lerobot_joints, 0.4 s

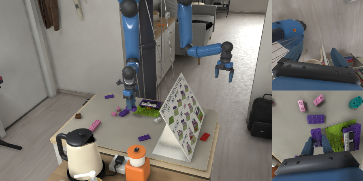R joints 33 -6 117 0 -110 -64, 338 -385 88, 0 0 -100, -51 86 0, 30. L joints 14 -1 114 0 -112 -93, 406 301 97, 0 0 -100, 98 20 1, 94. Torso joints 735. Base. Camera 1527 -988 938, -77 41 -49, 50 86 -6
{"right_j1.pos": 33.2, "right_j2.pos": -6.3, "right_j3.pos": 116.9, "right_j4.pos": -0.1, "right_j5.pos": -110.3, "right_j6.pos": -63.9, "right_grip.pos": 32, "left_j1.pos": 14.5, "left_j2.pos": -1.5, "left_j3.pos": 113.6, "left_j4.pos": -0.2, "left_j5.pos": -111.8, "left_j6.pos": -92.8, "left_grip.pos": 100, "t1.pos": 734.6, "forward.pos": 0.0, "left.pos": 0.0, "turn_left.pos": 0.0}

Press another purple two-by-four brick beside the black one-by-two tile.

{"right_j1.pos": 17.1, "right_j2.pos": -20.2, "right_j3.pos": 129.9, "right_j4.pos": 0.0, "right_j5.pos": -109.5, "right_j6.pos": -53.5, "right_grip.pos": 0, "left_j1.pos": 14.4, "left_j2.pos": -1.5, "left_j3.pos": 113.6, "left_j4.pos": -0.2, "left_j5.pos": -111.8, "left_j6.pos": -92.7, "left_grip.pos": 100, "t1.pos": 734.6, "forward.pos": -0.1, "left.pos": 0.1, "turn_left.pos": 0.0}
